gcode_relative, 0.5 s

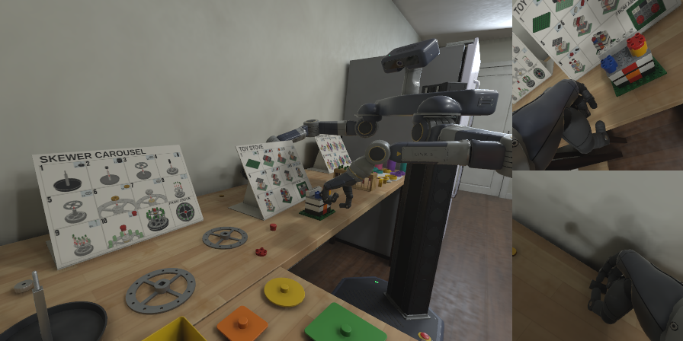R 684 -274 48, 18 21 -96, 76 -65 0, 4, tips 18 33 107, 18 59 109, 7 44 65, -10 42 58, -22 41 53. L 413 228 77, 0 0 -100, -76 65 0, 14, tips 18 -27 106, 17 -67 108, 7 -43 74, -10 -40 66, -22 -39 60. Base. Camera 764 988 373, -10 -97 -21, -100 9 2

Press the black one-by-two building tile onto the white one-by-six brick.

T1 G91 G1 X-10.6 Y31.1 Z78.6 A0.4 B0.1 C20.6 S0.0
T2 G91 G1 X0.0 Y0.0 Z0.0 A0.0 B0.0 C0.0 S13.5
